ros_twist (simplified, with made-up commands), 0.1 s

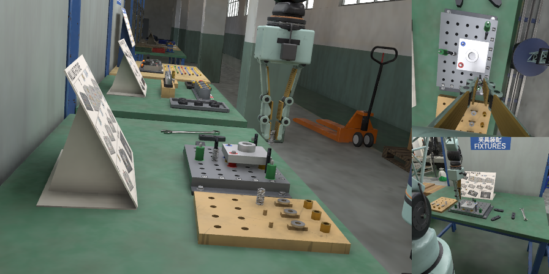R 649 189 133, 0 2 -100, -100 0 0, 16. Camera 944 1317 351, -12 -97 -22, -99 10 10

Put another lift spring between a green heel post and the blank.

twist: {linear: {x: 0.000, y: 0.002, z: -0.003}, angular: {x: 0.00, y: 0.00, z: 0.00}}
gripper: {position: 0.012}
